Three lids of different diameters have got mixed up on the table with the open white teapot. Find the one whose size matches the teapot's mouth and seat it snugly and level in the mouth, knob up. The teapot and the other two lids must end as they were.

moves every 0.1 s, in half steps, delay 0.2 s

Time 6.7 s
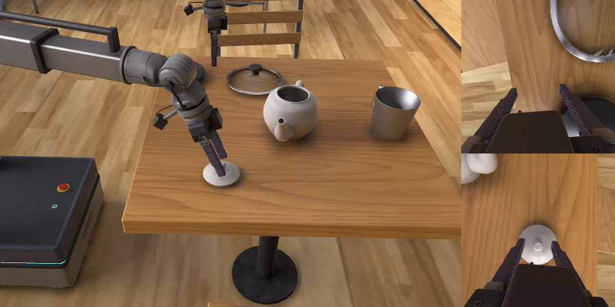C539 R498658428536593498496500400050e452599437 L489662567500600500499500400080e464599567

hold
hold
hold
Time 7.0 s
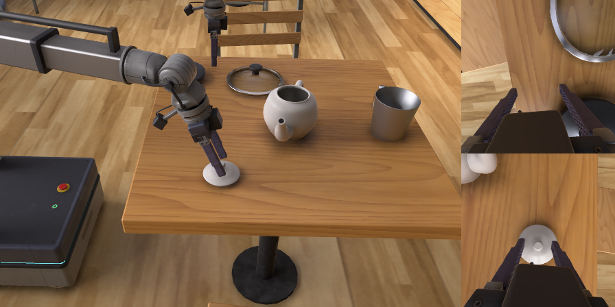C539 R498658428536593498496500400050e452599437 L489662567500600500499500400080e464599567

R498498500500500500493
hold
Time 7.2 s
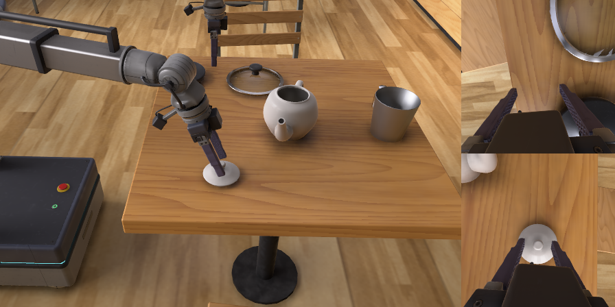C539 R498658428536593498496500400046e452599437 L489662567500600500499500400080e464599567

R498498500500500500493
hold
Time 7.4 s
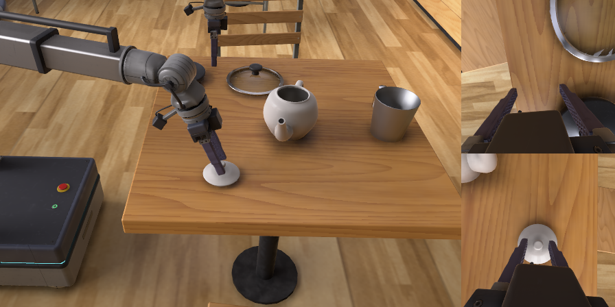C539 R498658428536593498496500400039e452599437 L489662567500600500499500400080e464599567

R498498500500500500493
hold
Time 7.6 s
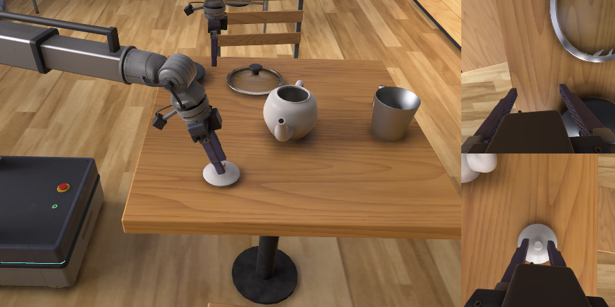C539 R498658428536593498496500400032e452599437 L489662567500600500499500400080e464599567

R500496500500500500493
hold
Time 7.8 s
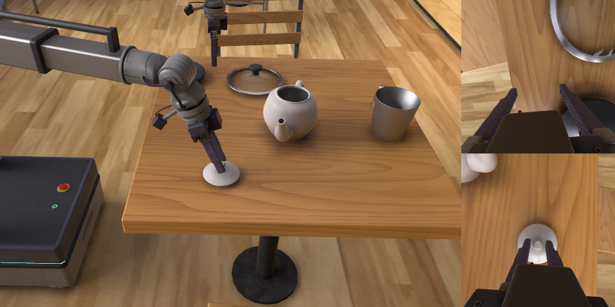C539 R498658428535594498496500400025e452599437 L489662567500600500499500400080e464599567

R498496502500500500493
R498496502
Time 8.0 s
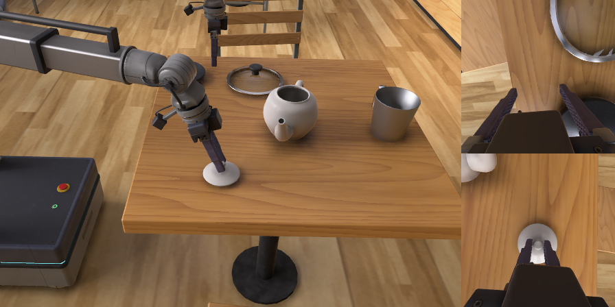C539 R498658428535593498496500400019e452599437 L489662567500600500499500400080e464599567

hold
hold
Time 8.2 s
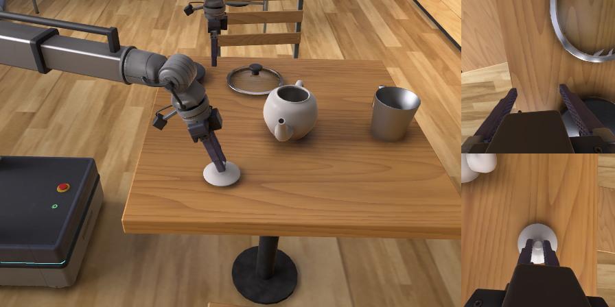C539 R498658428536593498496500400019e452599437 L489662567500600500499500400080e464599567

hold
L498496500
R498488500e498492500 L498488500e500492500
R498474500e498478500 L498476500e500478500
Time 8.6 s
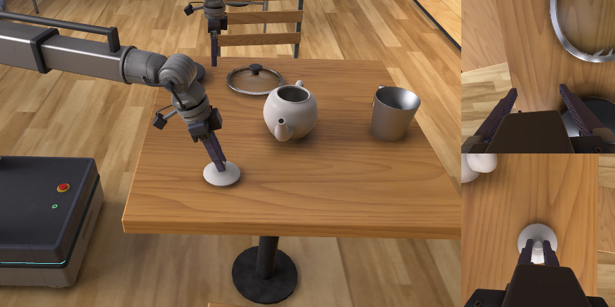C539 R498658429535593498496500400019e452599437 L489662567500600500499500400080e464599567

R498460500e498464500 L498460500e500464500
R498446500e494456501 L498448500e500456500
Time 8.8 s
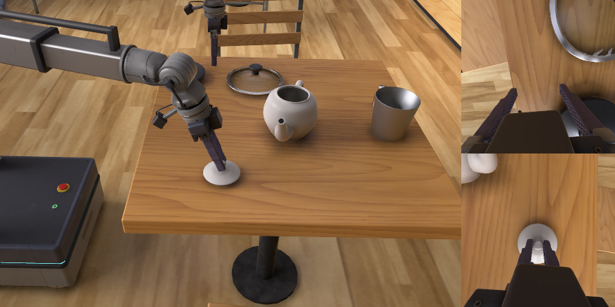C539 R498657429535594498496500400019e452598437 L489661567500600500499500400080e464598567

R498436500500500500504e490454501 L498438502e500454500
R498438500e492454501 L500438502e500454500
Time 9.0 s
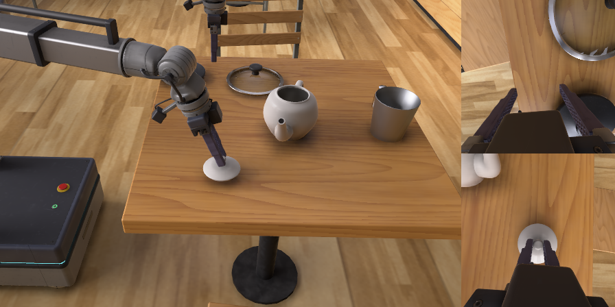C539 R498652429535594498496500400019e452595437 L489656567500600500499500400080e464595567

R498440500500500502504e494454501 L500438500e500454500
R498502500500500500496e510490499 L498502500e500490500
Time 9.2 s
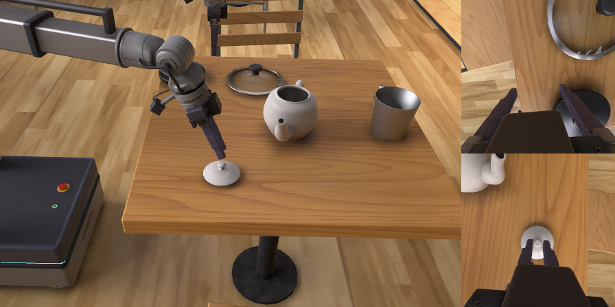C539 R498647429537593498496500400013e451590437 L489651567500600500499500400080e464590567

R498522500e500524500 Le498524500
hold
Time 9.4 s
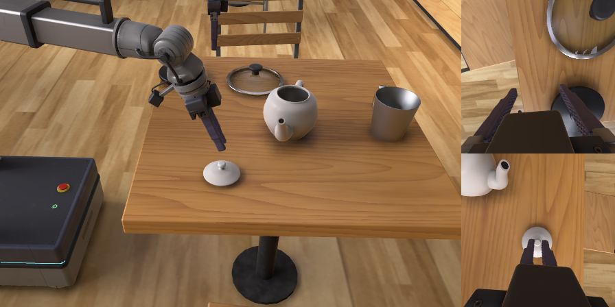C539 R498642429537593498496500400013e451585437 L490647567500600500499500400080e464585567

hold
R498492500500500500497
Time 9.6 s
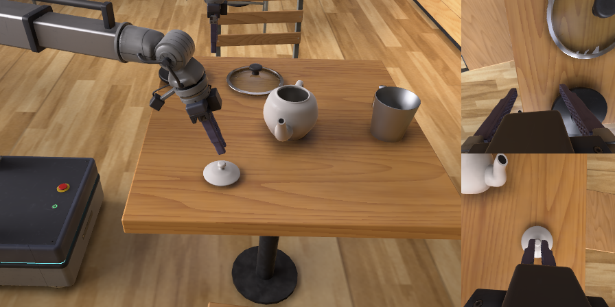C539 R498646429537593498496500400007e451587437 L489651567500600500499500400080e464587567

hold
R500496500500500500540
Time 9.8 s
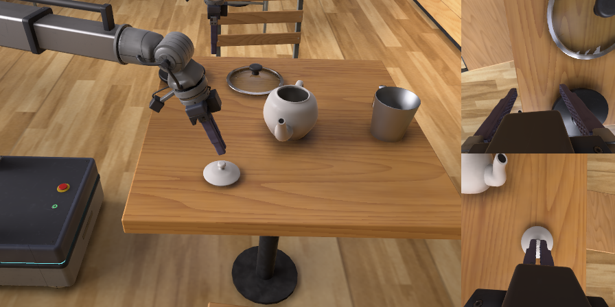C539 R498646429537593498496500400002e451588437 L489651567500600500499500400080e464588567

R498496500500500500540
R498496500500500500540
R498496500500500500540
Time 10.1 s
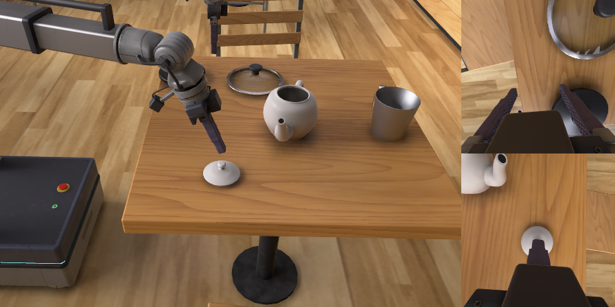C539 R498646428537593498496500400000e451588437 L489651567500600500499500400080e464588567

R500496500500500500540
R498496500500500500540
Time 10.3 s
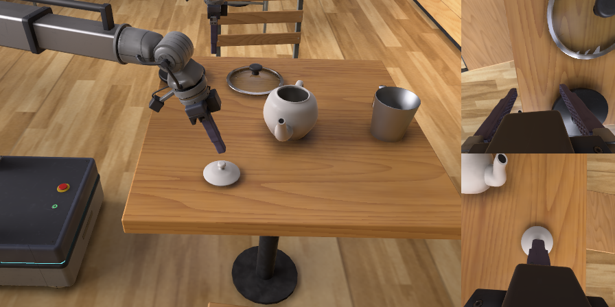C539 R498646428537593498496500400002e451588437 L489651567500600500499500400080e464588567

R498496500500500500534
hold
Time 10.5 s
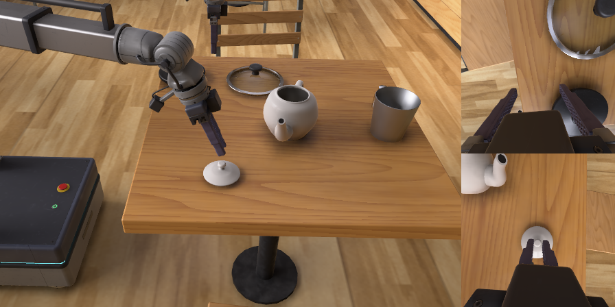C539 R498646428537593499496500400025e451588437 L489651567500600500499500400080e464588567

hold
hold
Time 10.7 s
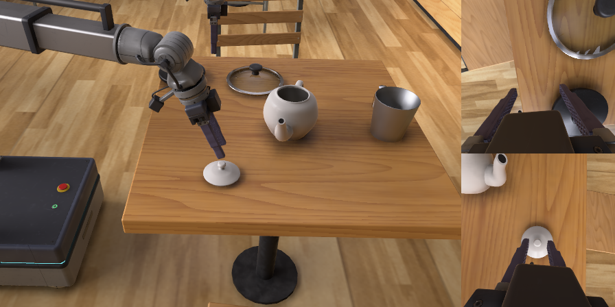C539 R498646428537593499496500400038e451588437 L489651567500600500499500400080e464588567

hold
hold
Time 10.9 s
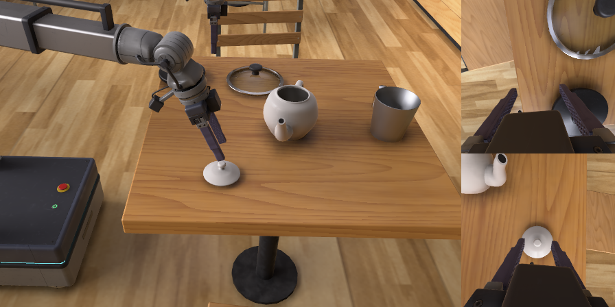C539 R498646428537593499496500400050e451588437 L489651567500600500499500400080e464588567

R500500502 L498500500
R500512502e502514502 L498512500e500514500
R498530500e500532500 L500530500e500532500
R498544500e500544500 L500544500e502544500
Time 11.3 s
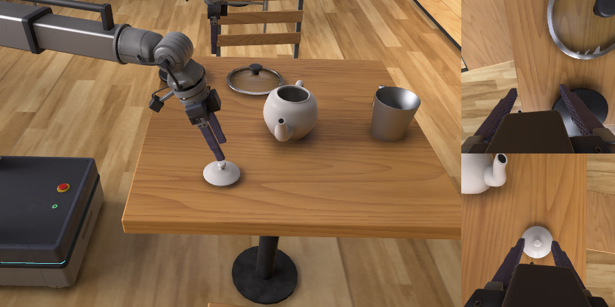C539 R498646429537593499496500400050e451588437 L489651567500600500499500400080e464588567

R498548500e502548500 L500548500e500548500
R500540500e500542500 L498540500e500542500
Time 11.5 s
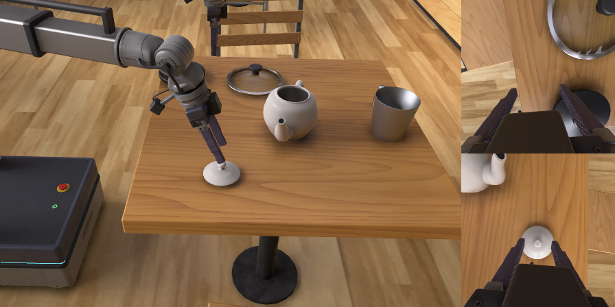C539 R498649429537593498496500400050e451591437 L489654567500600500499500400080e464591567

R498524500e500528500 L498526500e500528500
hold
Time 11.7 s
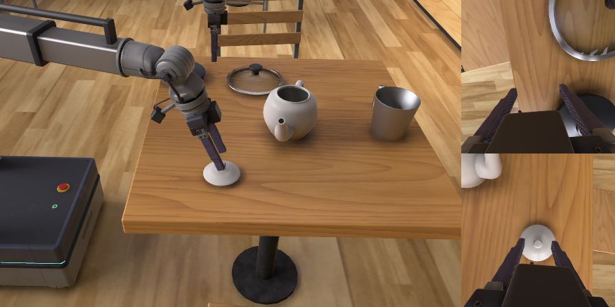C539 R498655429537593499496500400050e451596437 L489659567500600500499500400080e464596567

hold
hold
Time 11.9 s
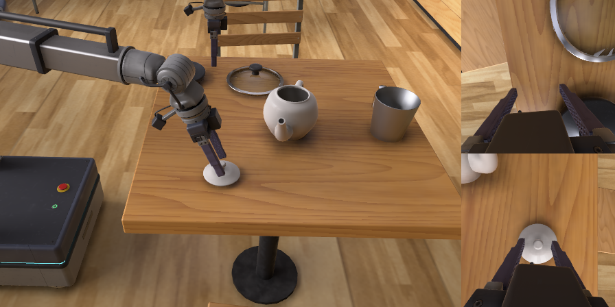C539 R498658429537593499496500400050e451600437 L489663567500600500499500400080e464600567

hold
R500498500500500500492
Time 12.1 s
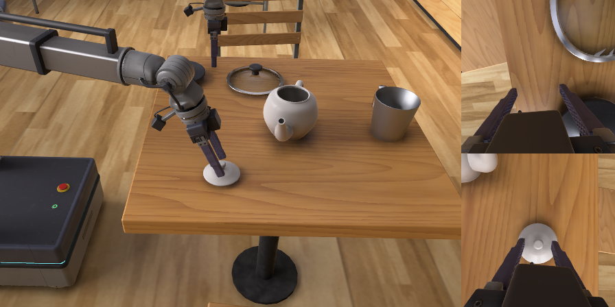C539 R498658429537593499496500400050e451600437 L489662567500600500499500400080e464600567

hold
hold
hold
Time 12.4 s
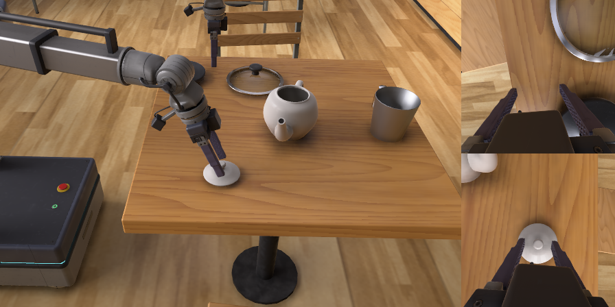C539 R498658428537593499496500400050e451600437 L489662567500600500499500400080e464600567

R498496500500500500492
R498496500500500500492
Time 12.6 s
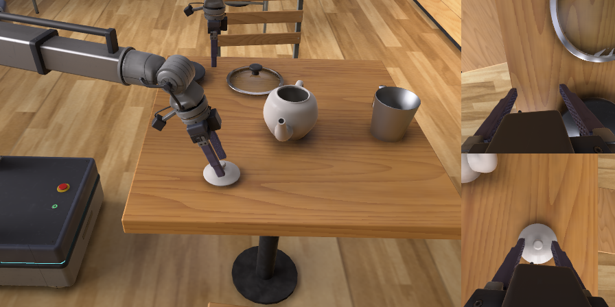C539 R498658428537593499496500400045e451600437 L489662567500600500499500400080e464600567

R498496500500500500492
R498496500500500500492
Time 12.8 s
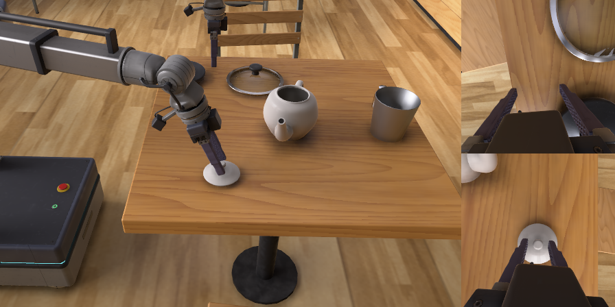C539 R498658428537593499496500400037e451600437 L489662567500600500499500400080e464600567

R498496500500500500492
R498496500500500500492
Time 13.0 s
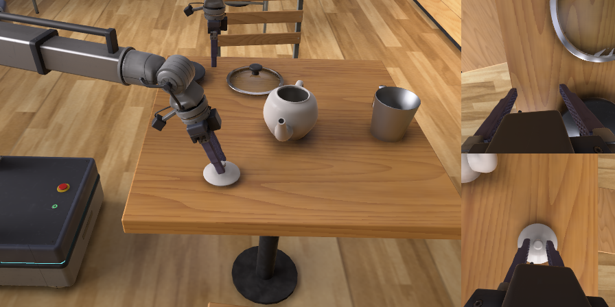C539 R498658428537593499496500400029e451600437 L489662567500600500499500400080e464600567

R498498500500500500492
hold
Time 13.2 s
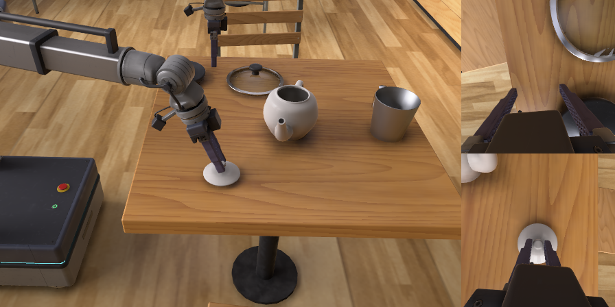C539 R498658428537593499496500400021e451600437 L489662567500600500499500400080e464600567

hold
R498498500500500500492
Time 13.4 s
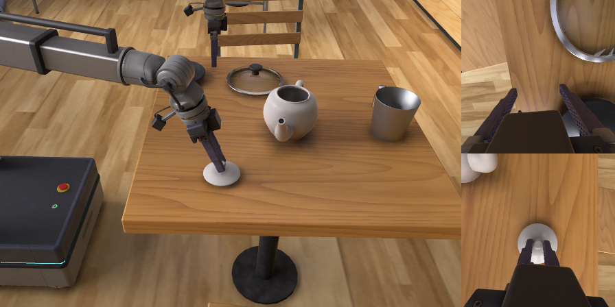C539 R498658428537593499496500400019e451600437 L489662567500600500499500400080e464600567

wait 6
R498494502 L498494502
R498486502e498488502 L498486502e500488500
R498472500e498476500 L498472500e500476500
R498458500e498462500 L500458500e500462500
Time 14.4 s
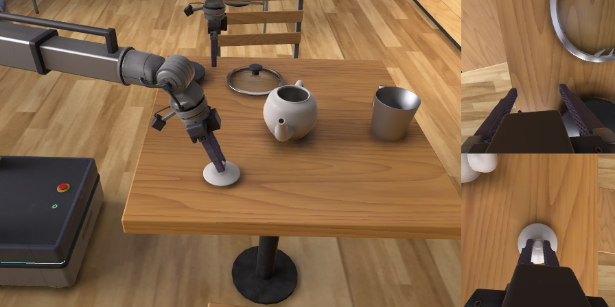C539 R498658429537593499496500400019e451599437 L489662567500600500499500400080e464599567

R498444500e494454501 L500446500e500454500
R498436500e488454502 L498436500e500454500
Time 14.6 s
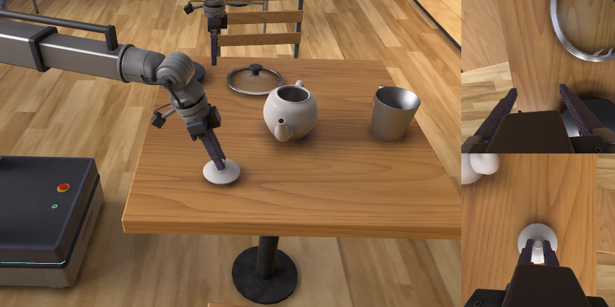C539 R498656429537593499496500400019e451597437 L489660567500600500499500400080e464597567

R498436500e490454501 L498436500e500454500
R498436500e494454501 L498436500e500454500
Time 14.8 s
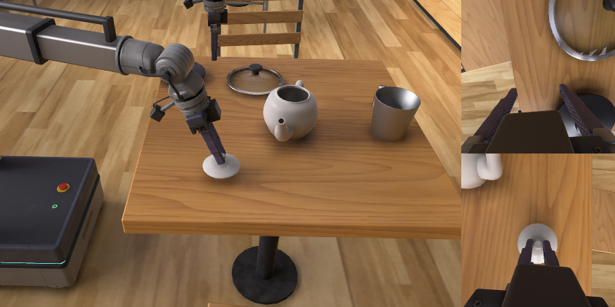C539 R498651429537593499496500400019e450592437 L490655567500600500499500400080e464592567

R498440500e498454500 L498438500e500454500
R498440500e498454500 L498438500e500454500
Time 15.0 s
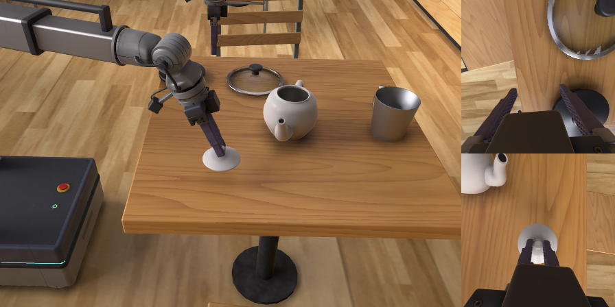C539 R498645429538592499496500400019e450587437 L489650567500600500499500400080e464587567

R498440500e500454500 L498438500e500454500
R500442500e500454500 L500440500e500454500
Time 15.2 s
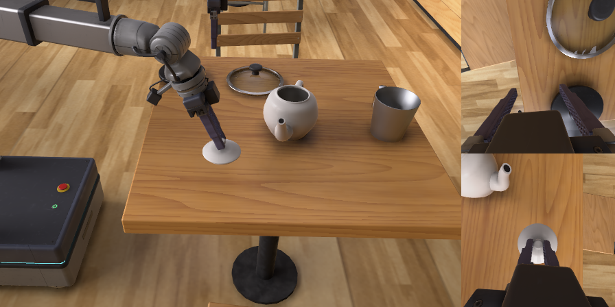C539 R498640429539592499496500400019e449582437 L489645567500600500499500400080e464582567

R500440500e498454500 L498438500e500454500
R498440500e498454500 L498438500e500454500
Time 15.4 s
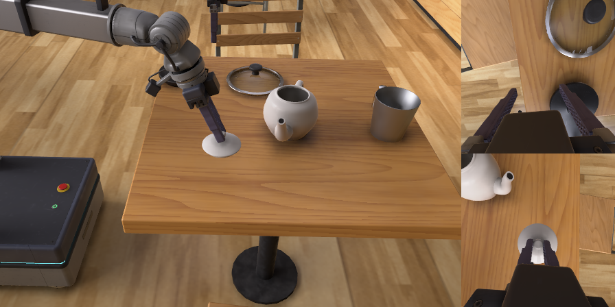C539 R498635429538592499496500400019e449577437 L489640567500600500499500400080e464577567

R498446500e500454502 L498444500e500454500
R498456500e506458501 L498454502e500458500
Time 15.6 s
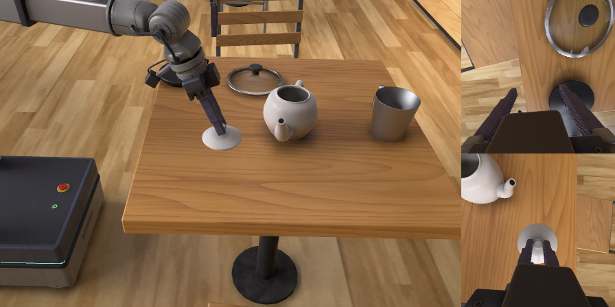C539 R498630428538592499496500400019e450572437 L489635567500600500499500400080e464572567

R498474502e506476501 L498472502e500476500
hold
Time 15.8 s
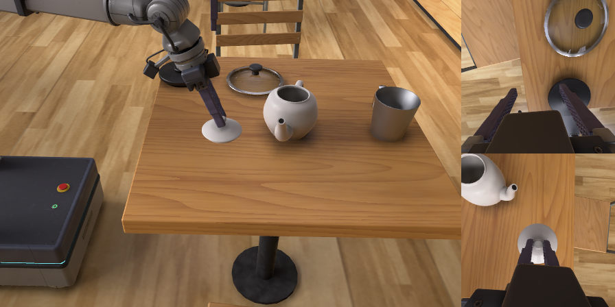C539 R498625428538593499496500400019e450567437 L489630567500600500499500400080e464567567

L500500500
hold
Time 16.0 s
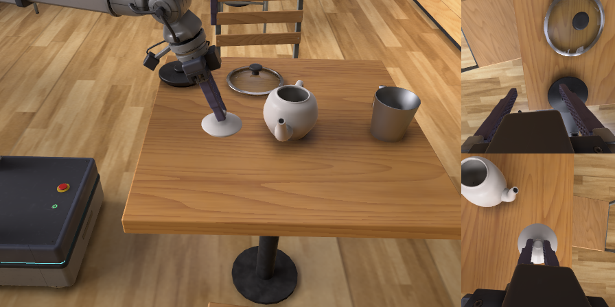C539 R498622429537593499496500400019e451564437 L489627567500600500499500400080e464564567

hold
R503496504
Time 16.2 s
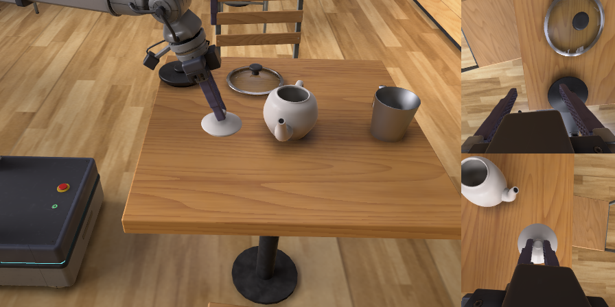C539 R498623429537593499496500400019e451564437 L490627567500600500499500400080e464564567

R517496518
R535496538
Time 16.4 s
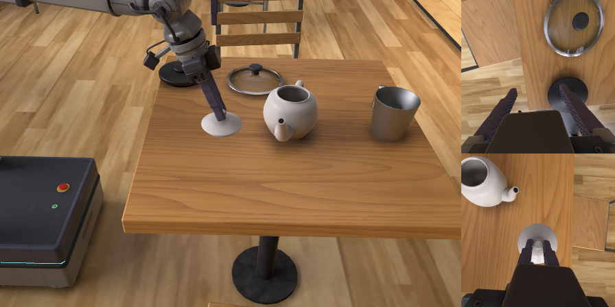C539 R498623429537593499496500400019e451564437 L490627567500600500499500400080e464564567

R554496559
R566496572
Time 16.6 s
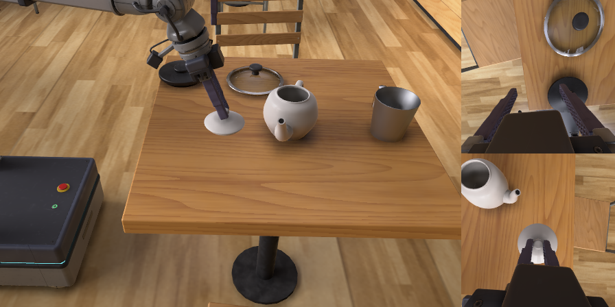C539 R500623431537593499496500400019e452564438 L489627567500600500499500400080e464564567

R573496577
R573496577
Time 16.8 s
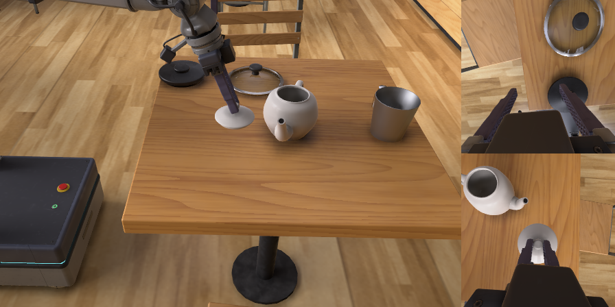C539 R506623438537593499496500400019e457564443 L490627567500600500499500400080e464564567

R573496577
R573496579
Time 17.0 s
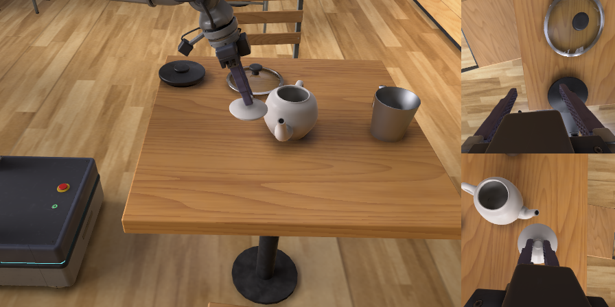C539 R514623445537593498496500400019e465564450 L490627567500600500499500400080e464564567

R571496577500500498500
R571496577
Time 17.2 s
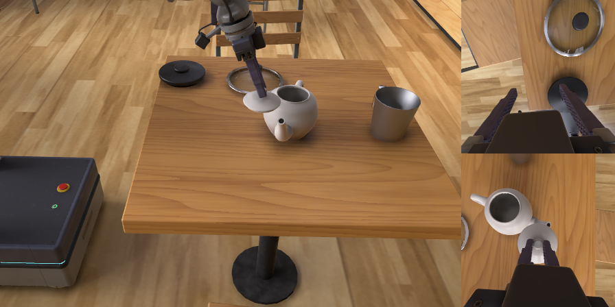C539 R522623453536593498496500400019e472564457 L490627567500600500499500400080e464564567

R564496568
R557496561
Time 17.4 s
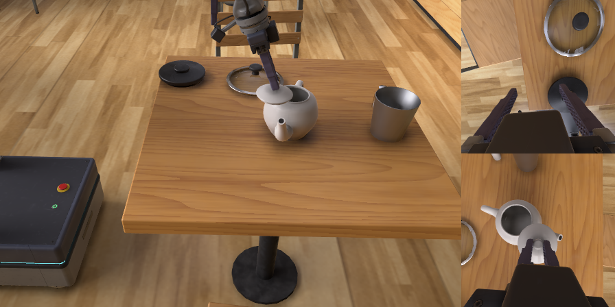C539 R530623461537593498496500400019e480564464 L490627567500600500499500400080e464564567

R540496543
R524496527
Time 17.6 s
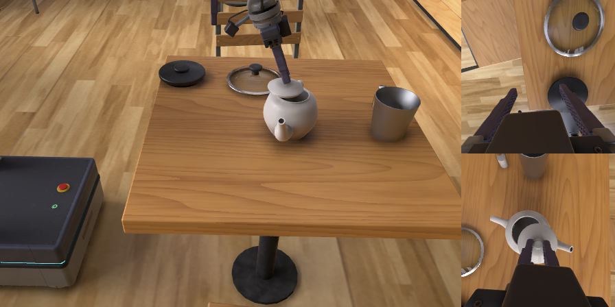C539 R537623468537593498496500400019e487564470 L490627567500600500499500400080e464564567

R510496513
hold
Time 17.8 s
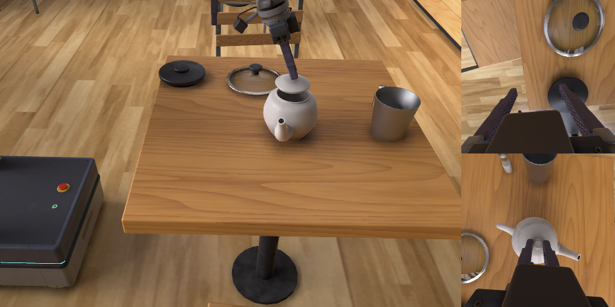C539 R541623472537593498496500400019e492564474 L490627567500600500499500400080e464564567

hold
hold
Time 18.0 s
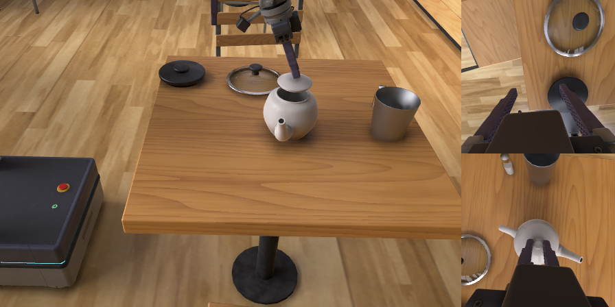C539 R542623474537593498496500400019e493564476 L490627567500600500499500400080e464564567

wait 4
R498502500 L498502500
R498514500e500518500 L498516500e500518500
R498530500e500534500 L498530500e500534500
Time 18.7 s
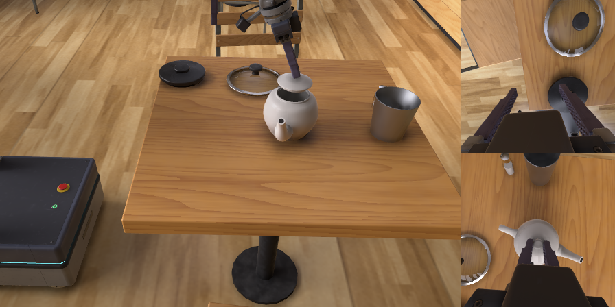C539 R542623474537593498496500400019e493564476 L490627567500600500499500400080e464564567

R498538500e500540500 L498538500e500540500
R498534500e500536500 L498534500e500536500
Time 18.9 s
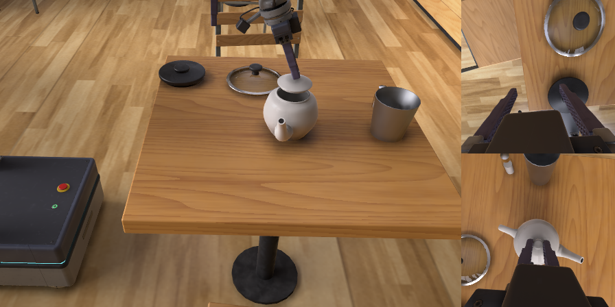C539 R542624474537593498496500400019e493566476 L490628567500600500499500400080e464566567

R498518500e500522500 L498518500e500522500
hold
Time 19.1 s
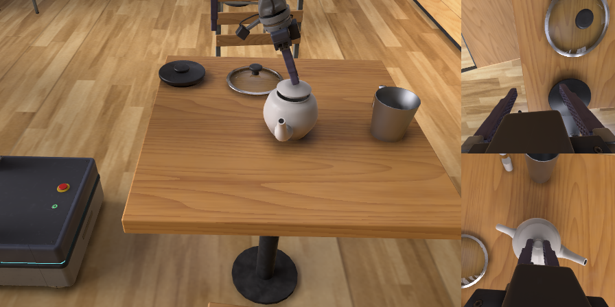C539 R542628474537593498496500400019e493570476 L490633567500600500499500400080e464570567

hold
R498498500500500500540
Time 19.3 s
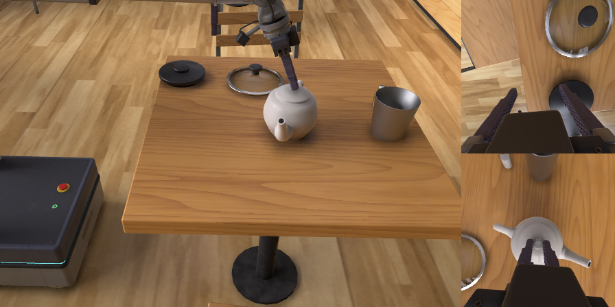C539 R542631474537593498496500400019e493573476 L489635567500600500499500400080e464573567

R498498500500500500540
R498498500500500500540
